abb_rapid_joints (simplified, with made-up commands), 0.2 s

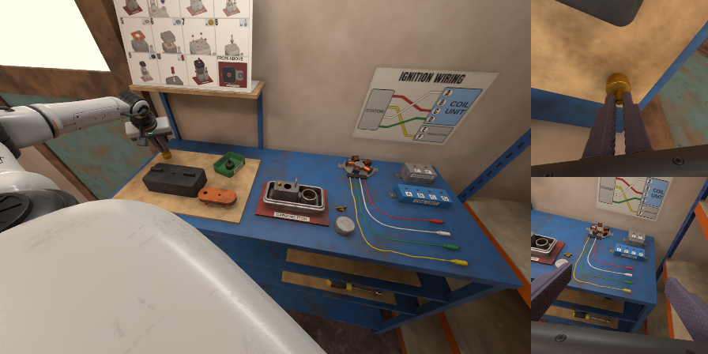R joints 24 65 33 141 -82 88 17, 382 -254 358, 73 47 -50, 57 -82 5, 128. L joints 85 102 -96 79 -108 58 -132, 324 796 62, 22 43 -88, -89 45 0, 10. Torso joints 369. Base. Head 42 43. Camera 132 56 494, 54 49 -68, 67 -74 0
T_ROB_R: MoveAbsJ [23.6,65.0,33.1,140.6,-82.1,88.3,16.7], v10, fine, tool0;
T_ROB_R: g_MoveTo 128.0;
T_ROB_L: MoveAbsJ [84.5,101.9,-96.3,78.9,-108.2,57.8,-131.9], v10, fine, tool0;
T_ROB_L: g_MoveTo 10.2;
Set_torso [369.2];
Set_base [0.0,0.0,0.0];
Set_head [42.0,42.9];

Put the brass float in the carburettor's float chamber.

T_ROB_R: MoveAbsJ [23.6,64.9,33.1,140.6,-82.1,88.3,16.6], v10, fine, tool0;
T_ROB_L: MoveAbsJ [85.1,102.7,-91.9,82.7,-107.9,63.8,-133.1], v200, fine, tool0;
T_ROB_L: g_MoveTo 7.1;
Set_base [0.0,0.1,0.0];
